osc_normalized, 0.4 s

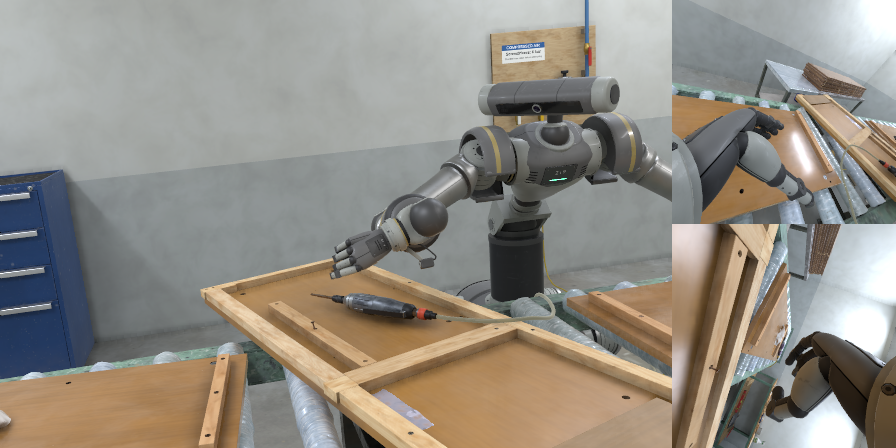R 650 -657 943, -61 -65 -45, 73 -68 -1, 21, tips 13 16 90, 14 62 92, 5 37 62, -8 33 55, -18 33 50. L 612 156 995, -7 -88 -46, -99 1 13, 81, tips 13 10 103, 18 -89 104, 3 -89 105, -11 -90 102, -24 -88 86. Camera 1829 -849 1304, -96 16 -22, 18 98 -9

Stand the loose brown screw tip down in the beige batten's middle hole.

done
